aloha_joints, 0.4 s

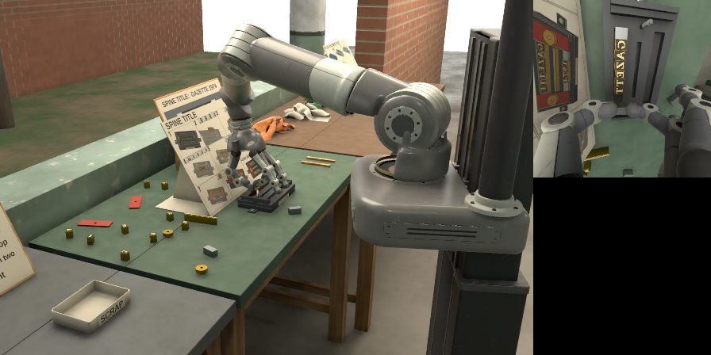R joints 23 73 -52 72 26 82 97, 438 -495 856, -16 10 -98, -94 30 18, 11, tips 0 -19 157, 30 96 176, 0 15 160, -30 98 175. Torso joints 816. Base. Camera 214 1041 1462, 11 -93 -35, -99 -12 0
[0.401, 1.267, -0.906, 1.262, 0.451, 1.434, 1.692, 0.07, 0.000, -0.019, 0.157, 0.030, 0.096, 0.176, 0.000, 0.015, 0.160, -0.030, 0.098, 0.175, 0.816, 0.000, 0.000, 0.000]

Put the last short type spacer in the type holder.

[0.399, 1.289, -0.896, 1.262, 0.474, 1.409, 1.702, 0.00, 0.000, -0.014, 0.155, 0.030, 0.095, 0.176, 0.000, 0.006, 0.155, -0.030, 0.098, 0.176, 0.816, 0.000, 0.000, 0.000]
